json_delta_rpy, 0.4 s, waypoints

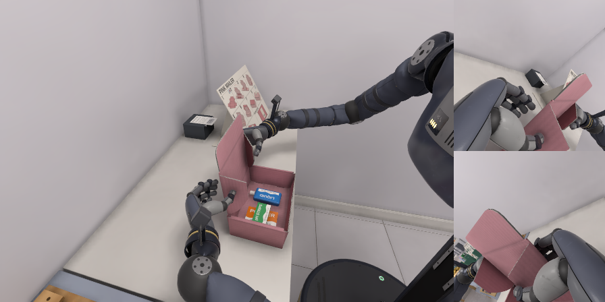R 530 -80 163, -9 99 -14, 100 9 -1, 41, tips 14 12 125, 21 67 126, 4 68 125, -12 68 121, -28 73 109. L 553 90 162, -32 -94 -14, -95 33 0, 39, tips 14 -15 124, 21 -68 125, 4 -70 125, -12 -68 122, -28 -73 109. Base. Camera 413 461 543, 25 -79 -56, -96 -28 -4

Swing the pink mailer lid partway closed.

{"right": {"position": {"x": 1.9, "y": 7.7, "z": -1.1}, "rotation": {"roll": 0.0, "pitch": 0.0, "yaw": -4.6}, "grip": 0.37, "thumb": {"thumb_x": 0.5, "thumb_y": 1.5, "thumb_z": 0.3}, "index": {"index_x": 0.0, "index_y": -1.6, "index_z": -0.3}, "middle": {"middle_x": 0.0, "middle_y": -8.2, "middle_z": 0.0}, "ring": {"ring_x": 0.0, "ring_y": -8.2, "ring_z": 0.0}, "little": {"little_x": -0.1, "little_y": -8.5, "little_z": 0.0}}, "left": {"position": {"x": -2.5, "y": -9.7, "z": -0.8}, "rotation": {"roll": -0.1, "pitch": 0.2, "yaw": 4.6}, "grip": 0.34, "thumb": {"thumb_x": 1.4, "thumb_y": -0.3, "thumb_z": 0.1}, "index": {"index_x": 0.0, "index_y": 8.1, "index_z": 0.0}, "middle": {"middle_x": 0.0, "middle_y": 6.6, "middle_z": 0.0}, "ring": {"ring_x": 0.0, "ring_y": 8.2, "ring_z": 0.0}, "little": {"little_x": 0.0, "little_y": 8.0, "little_z": 0.0}}}
